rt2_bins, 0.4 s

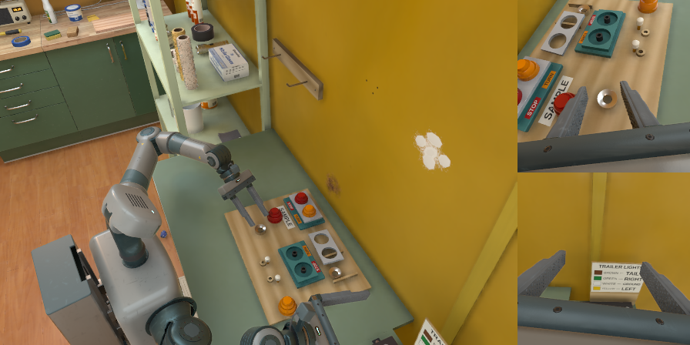R 421 -496 1231, 93 -22 -29, -25 -97 -5, 128. L 488 127 927, 16 -71 -69, -98 -22 -1, 56. Base. Camera 27 -756 2064, 35 65 -68, 86 -52 -5

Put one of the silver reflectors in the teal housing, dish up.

0 128 128 128 128 128 128 0 128 128 127 128 128 130 143 128 128 128
